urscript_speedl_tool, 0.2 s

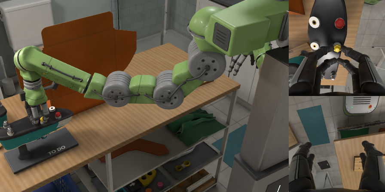R 518 869 1439, 0 100 0, -88 0 -47, 126, tips 18 -74 147, 18 74 147, -18 74 147, -18 -74 147. L -385 795 934, -5 100 -4, 60 0 -80, 13, tips 19 15 147, 18 -14 146, -18 -6 143, -18 6 143. Base. Camera 982, 1 59 81, 100 -1 0

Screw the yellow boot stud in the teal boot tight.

speedl(in_tool([0.000, 0.000, 0.000, 0.00, 0.00, 0.00]), a=5) # right
rq_move(0) # right
set_thumb([0.000, 0.000, 0.000]) # right
set_index([0.000, 0.000, 0.000]) # right
set_middle([0.000, 0.000, 0.000]) # right
set_ring([0.000, 0.000, 0.000]) # right
speedl(in_tool([0.006, -0.036, 0.000, 0.13, 0.01, 2.17]), a=5) # left
rq_move(254) # left
set_thumb([0.000, 0.000, 0.000]) # left
set_index([0.000, 0.000, 0.000]) # left
set_middle([0.000, 0.000, 0.000]) # left
set_ring([0.000, 0.000, 0.000]) # left
set_base([0.000, 0.000, 0.00])
